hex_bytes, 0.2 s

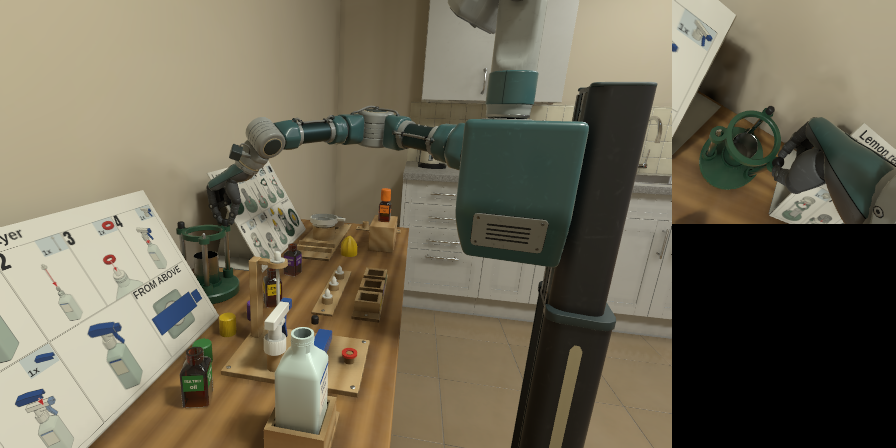R -262 248 906, 0 100 -1, -96 0 27, 5, tips 15 32 124, 15 60 126, 7 45 63, -10 43 56, -22 42 51. Base. Camera 420, 1 27 96, 100 -3 0

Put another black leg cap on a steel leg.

800800800800800800ECA7FD7E58027FE819801800800800800800800800800800800800800
